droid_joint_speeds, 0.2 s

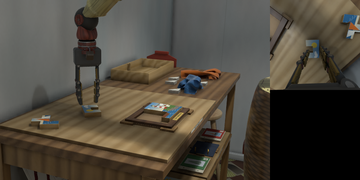R joints 7 50 20 60 -1 49 42, 770 -98 873, -1 -1 -100, 76 65 -1, 43. Torso joints 283. Base. Camera 107 974 1226, 39 -88 -25, -91 -41 2

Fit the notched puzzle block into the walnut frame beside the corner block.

[-0.01, 0.05, -0.03, -0.06, 0.01, 0.06, 0.03, 0.67, 0.000, 0.000, 0.000, 0.00]
